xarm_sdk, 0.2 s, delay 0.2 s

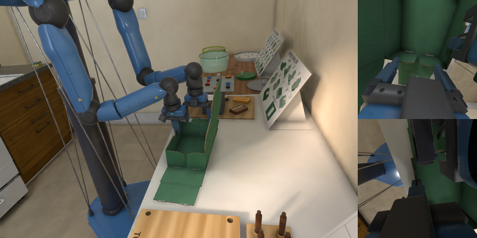R 376 -15 877, -2 18 -98, 100 5 -1, 2. L 451 59 894, 3 -5 -100, -100 -6 -3, 94. Base. Camera 753 -875 1426, -35 81 -47, 94 33 -11
right.set_servo_cartesian([376.0, -14.7, 877.4, -179.4, -10.1, 92.7])
right.set_gripper_position(22)
left.set_servo_cartesian([450.6, 59.0, 893.9, -178.5, -3.2, -86.9])
left.set_gripper_position(847)
base.move(0.0, 0.0, 0.0)

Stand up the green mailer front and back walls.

right.set_servo_cartesian([380.1, -14.8, 878.8, -180.0, -9.7, 91.8])
right.set_gripper_position(330)
left.set_servo_cartesian([441.8, 58.9, 883.2, -180.0, -3.0, -87.0])
left.set_gripper_position(738)
base.move(-0.1, 0.0, 0.0)
